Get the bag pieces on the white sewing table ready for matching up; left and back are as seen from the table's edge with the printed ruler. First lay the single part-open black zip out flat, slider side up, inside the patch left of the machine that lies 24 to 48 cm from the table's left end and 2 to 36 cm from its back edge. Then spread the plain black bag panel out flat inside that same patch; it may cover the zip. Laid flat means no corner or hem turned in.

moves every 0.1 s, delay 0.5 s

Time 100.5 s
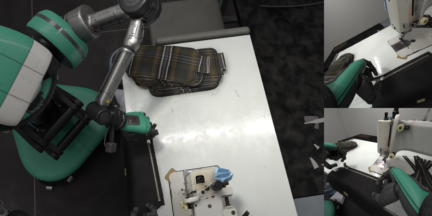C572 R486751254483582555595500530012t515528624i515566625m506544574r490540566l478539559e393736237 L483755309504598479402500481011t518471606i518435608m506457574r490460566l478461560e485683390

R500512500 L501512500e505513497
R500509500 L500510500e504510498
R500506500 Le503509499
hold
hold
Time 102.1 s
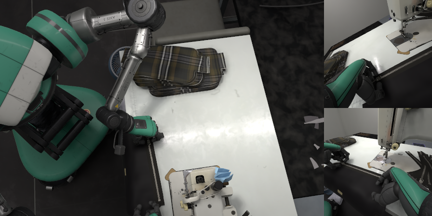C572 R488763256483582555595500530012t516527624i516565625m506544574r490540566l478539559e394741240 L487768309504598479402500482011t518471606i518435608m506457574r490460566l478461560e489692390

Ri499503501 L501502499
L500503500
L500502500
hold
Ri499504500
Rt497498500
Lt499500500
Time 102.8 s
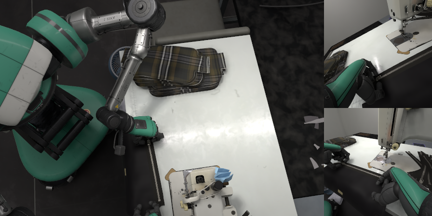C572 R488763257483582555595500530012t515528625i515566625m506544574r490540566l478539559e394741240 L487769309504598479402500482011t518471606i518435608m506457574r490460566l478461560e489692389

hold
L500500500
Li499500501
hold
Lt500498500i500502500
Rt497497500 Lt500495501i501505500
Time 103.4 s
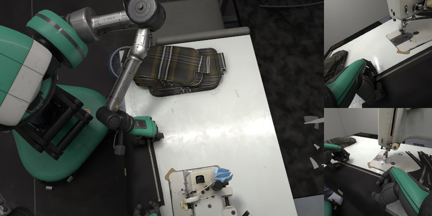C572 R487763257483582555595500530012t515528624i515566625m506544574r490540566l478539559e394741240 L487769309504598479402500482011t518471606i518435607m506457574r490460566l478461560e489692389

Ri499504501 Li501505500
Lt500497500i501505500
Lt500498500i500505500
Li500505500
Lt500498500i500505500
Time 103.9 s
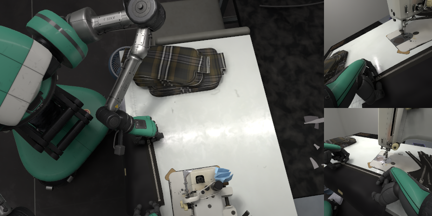C572 R488763257483582555595500530012t515528624i515566625m506544574r490540566l478539559e394741240 L487769309504598479402500482010t517471606i517435608m506457574r490460566l478461560e489692389

Lt500497500i500501500
Ri499504501 Lt500496500i500499500
Lt500499499i500502499
Lt500498498i501505498m500500498r500500498l501500498
Rt496497501 Lt500496497i501507497m500500497r500500497
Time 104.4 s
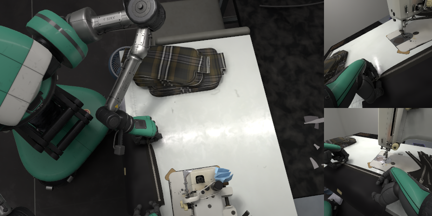C572 R488763257483582555595500530013t515527624i515566625m506544574r490540566l478539559e394741240 L487769309504598479402500482002t518467607i518442608m506457574r490460566l478461560e489692390

Lt500494497i501507497m500500497l501500497
Lm500500497r500500497l501500497
Lm500500497r500500497
Lm500500497r500500497l500500498
Lm500500497r500500497l500500498
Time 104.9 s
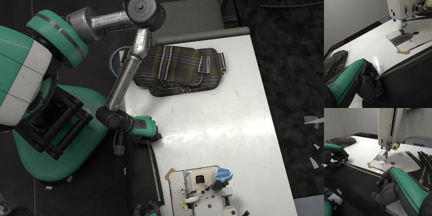C572 R488763257483582555595500530013t515527624i515566625m506544574r490540566l478539559e394741239 L487769309504598479402500482000t518465606i519444608m506457574r490460566l479461559e489692390

Li501506497m500500497l500500498
Lm500500497r500499497l500499498
Rt496496500 Lm500500497l500499498
Lt500494497
Lm500499498r499499499l500499499
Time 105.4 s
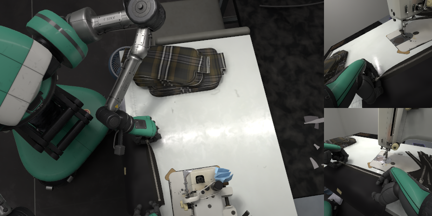C572 R488763257483582555595500530012t515528625i515566626m506544574r490540566l478539559e394741239 L487769309504598479402500482000t518464606i519446607m507456569r490460561l479461555e489692389

Ll500499499
Lm500499499r500499499
Lr500499499l500499499
Rt497496500
Lr500498499
hold
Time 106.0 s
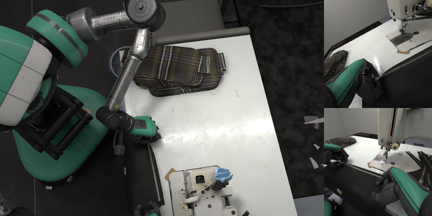C572 R488763257483582555595500530013t515527624i515566626m506544574r490540566l478539559e394741239 L487769309504598479402500482000t518464606i519446607m507456564r490459557l478459552e489692389

hold
Ri499505500
hold
hold
Rt498497500i499504500
Rt499500500i500501500m500500499r500500499
Rt500500501i500500501l501500499
Rm500500498
Rt499500500r500500499
Rt499501500i500499500
Ri500498500
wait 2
Rt499502500
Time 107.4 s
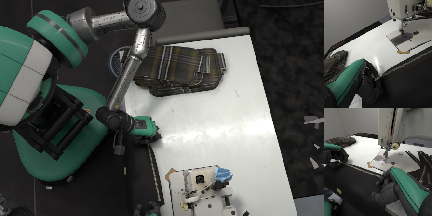C572 R488763256483582555595500530012t516528625i516566625m506544573r490540565l479539559e394741239 L487769309504598479402500482000t518464606i519446607m507455563r490457556l478458551e489692390

hold
hold
Ri499499500
hold
hold
Rt499502500i500499500
hold
Ri500499500
Rt498502499
Ri499498500
Rt498502499
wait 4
Rt499501500 L502499500
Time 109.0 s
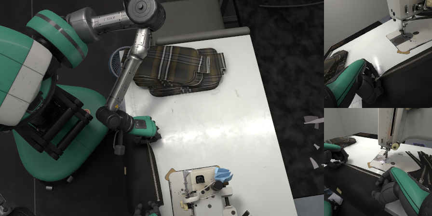C572 R488763257483582555595500530008t517531624i516563626m506544572r490540565l479539558e394741240 L487769309504598479402500482000t518464606i519446607m507455563r490457556l478458551e489692390

L503496500
L505495502
L507495503
Rt499501500 L508497504
L508498503
L505499502
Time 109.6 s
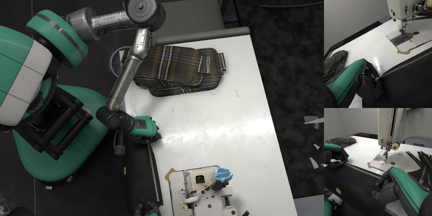C572 R488763257483582555595499530006t516531624i515561626m506544572r490540565l479539558e394741240 L488769309504598479402500482000t518464606i519446607m507455563r490457556l478458551e489692390

Ri500499500
hold
hold
Rt499501500 L500503500
L500506500
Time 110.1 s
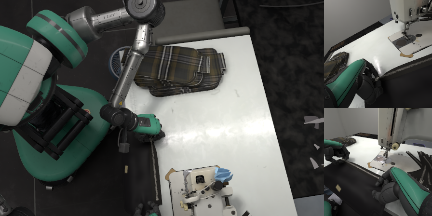C572 R488763257483582555595499530005t517532624i515561626m506544572r490540565l479539558e394741240 L491767310504598479402500482000t518464606i519447607m507455563r490457556l478458551e489692393

Lt500497498i500502498m500500502r500501502l500501501
L501502500t500502501i500495500m500502507r500502505l501502505
Rt498501500 Lt500505501i499490501m500501507r500504507l501503506
Lt500506502i499490501r500502507l501502507
Ri500499500 Lt500505500i499493500m500500506r500501505
Lt499502500i499498500r500499503l500500502
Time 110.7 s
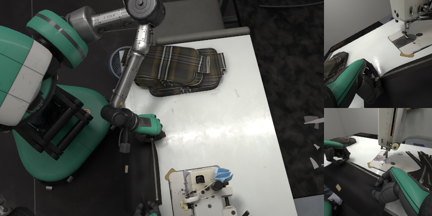C572 R488763257483582555595499530005t517533624i516561626m506544572r490540565l479539558e394741240 L491768310504598479402500482000t518464606i519446607m507455563r490457556l478458551e489692393

Lr500500502l500500501
Rt499502500
Ri500499500
hold
hold
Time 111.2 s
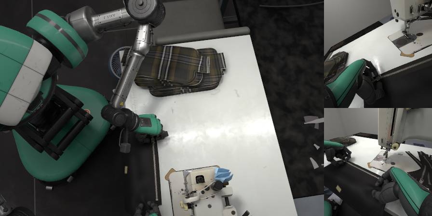C572 R488763257483582555595500530004t517533625i516560626m506544572r490540565l479539558e394741240 L491768311504598479402500482010t518471607i518435608m507457572r490460565l479461559e489693393

Rt498502499i499498499
hold
Ri500498500
Ri500499500 L500501500
Lt501495500i501505500
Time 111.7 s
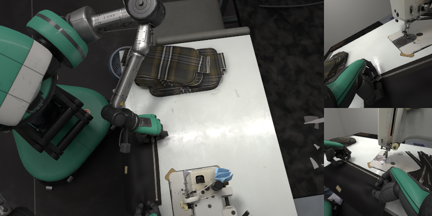C572 R488763257483582555595500530003t517534625i516560626m506544572r490540565l479539558e394741240 L491768311504598479402500482010t517471607i517436608m507457574r490460566l479461559e489693393

hold
Li501505500
Li501505500
Li500505500
Lt499498500i500505500
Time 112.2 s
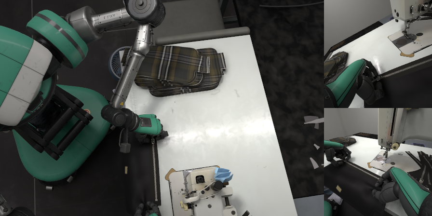C572 R488763257483582555595500530002t517535624i516558625m506544572r490540565l479539558e394741240 L491768311504598479402500482009t517470607i518436608m507457574r490460566l479461559e489693393

Lt499501499i500501499
Lt500498498i501503498m500500499r500500499l500500499
Lt500497498i501504498m500500497r500500497l501500497
hold
Lm500500497r500500497
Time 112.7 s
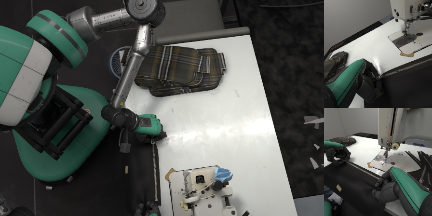C572 R488763257483582555595500530002t517535624i516558625m506544572r490540565l479539558e394741240 L491769311504598479402500482001t518466607i519443609m507457574r490460566l479461559e489693393

Lm500500497r500500497l500499498
Lm500500497
Lt500497499m500500497r500499498l500499498
hold
Lm500499498r499499499
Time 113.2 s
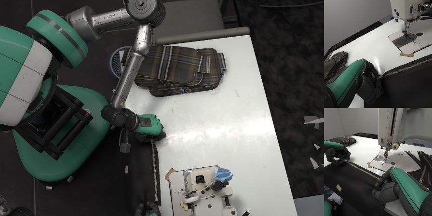C572 R488763257483582555595500530002t517535624i516558625m506544572r490540565l479539558e394741240 L491769311504598479402500482000t518465606i519446608m507457572r490460563l479461557e489693393

hold
hold
Lr500499499
hold
hold
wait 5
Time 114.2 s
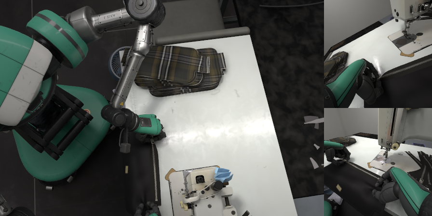C572 R488763257483582555595500530002t517535624i516558625m506544572r490540565l479539558e394741240 L491769311504598479402500482000t518465606i519446608m507456567r490458559l479460554e489693393

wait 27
L501498500
L502496501
L504495503
L506496504
L507497504
L507498504i500504498
Lt500496498l500499499
Lt500495498i501504498m500500499r500499498
Lm500500498l500499498
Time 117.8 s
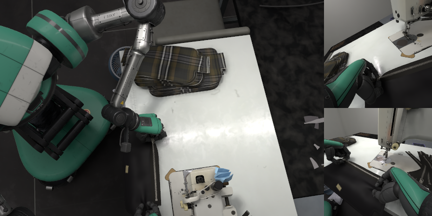C572 R488763257483582555595500530001t517535624i516558625m506544572r490540565l479539558e394741240 L492767311504598479402500482000t518465606i519446608m507456567r490458559l479460554e489692394

Lt500498499m500500499r500500499l500500499
Li500502499
Lm500500501r500501501l501501501
hold
hold
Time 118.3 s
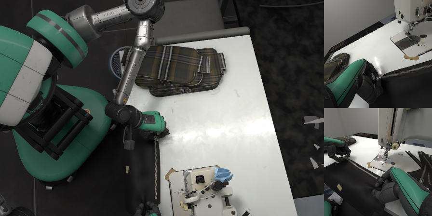C572 R488763257483582555595500530001t516535624i516558625m506544572r490540565l479539558e394741240 L494767313504598479402500482000t518464606i519447607m507456566r490458559l478459553e489693397

L500502499m500500501
L500504498r500500501
L500504498t500499500i500499500m500500502r500500502l500500501
Lt499503500i499494500r500502503l500501504
Lt500506501i499490501m500502505r500502504l500501503
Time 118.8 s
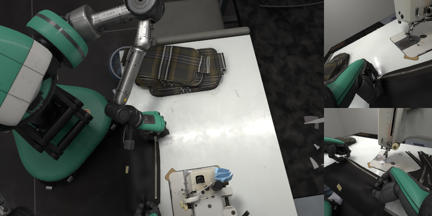C572 R488763257483582555595500530001t516535624i516558625m506544572r490540565l479539558e394741240 L494767312504598479402500482000t518464606i519447607m507456566r490459559l479460553e488693397

Lt500506501i499491501
Lm499501504r500500502l500500502
Lm499499503r500500502
hold
Lr500500502l500500502
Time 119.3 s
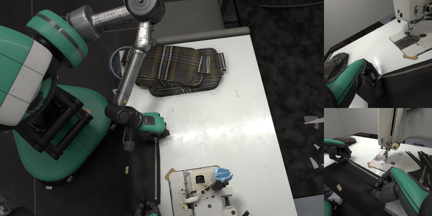C572 R488763257483582555595500530001t516535624i516558625m506544572r490540565l479539558e394741240 L494768312504598479402500482000t518465606i519444607m507456568r490460561l479461556e489693396

Lr500499501
hold
hold
Lt499503499i499497499
Lt499507500i499493499
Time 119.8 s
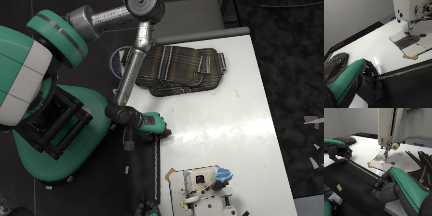C572 R488763257483582555595500530001t516535624i516558625m506544572r490540565l479539558e394741240 L494768312504598479402500482008t518470607i518436608m506457574r490461565l478461558e489693396

Lt499507500
hold
hold
hold
hold
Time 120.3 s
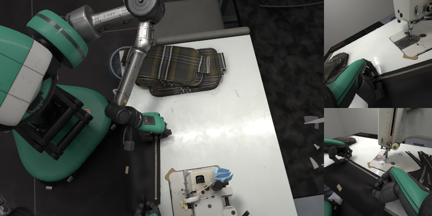C572 R488763257483582555595500530001t516535624i516558625m506544572r490540565l479539558e394741240 L494768312504598479402500482011t517471606i517435608m506457574r490460566l478461560e489693396

L500499500
hold
L500499500
hold
hold
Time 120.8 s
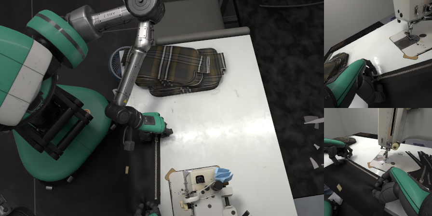C572 R488763257483582555595500530001t516535624i516558625m506544572r490540565l479539558e394741240 L494768312504598479402500482020t517477607i517429607m506457574r490460566l478461560e489693396

L501498499t500499500
L501497498t500497499i500503499m500500499r500500499l501500498
L501497498t500498500i500502500m500500501r499500500l501500500
Lt501496500i501504501
Li501504501m500500501r500500501l500500501
Lt500497500i500505500
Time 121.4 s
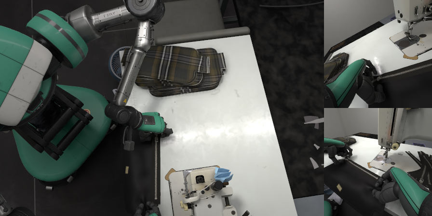C572 R488763257483582555595500530001t516535624i516558625m506544572r490540565l479539558e394741240 L494767312504598479402500482020t517477607i517429607m506457574r490460566l478461560e489693396

Lt500498500i500505500
Lt500498500
Lt500497500
Lt500498500
Lt500499499i500503499m500500499r500500499l500500499
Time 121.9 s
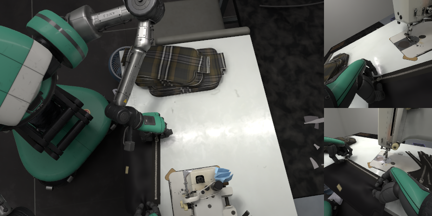C572 R488763257483582555595500530001t516535624i516558625m506544572r490540565l479539558e394741240 L495767312504598479402500482014t517473606i518433608m506457574r490460566l479461560e489692396

Lt500499500i500501500m500499500r499500500l501500500
Lt500499499i500502499r500500499l501500500
Lt500499500i500499500r500500501
hold
hold
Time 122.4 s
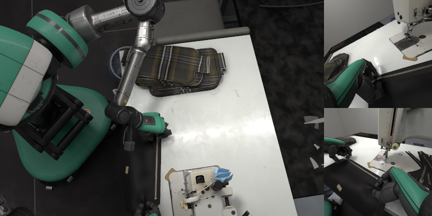C572 R488763257483582555595500530001t516535624i516558625m506544572r490540565l479539558e394741240 L495767312504598479402500482008t517470606i518437608m506457574r490460566l479461560e489692396

Lt500496500i500505500
hold
Lt500496500
Li501505500
Lt500498500i501505500
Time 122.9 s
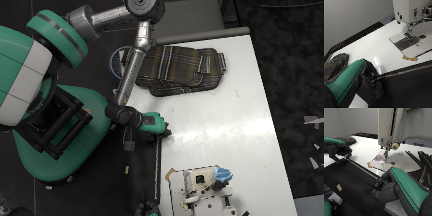C572 R488763257483582555595500530001t516535624i516558625m506544572r490540565l479539558e394741240 L495767312504598479402500482006t517468606i518438608m506456574r490460566l479461560e489692396

Li501505500
Lt500498500i500505499
Lt500498500i500505499
Lt500496500i500505498
Lt500496500i501504499
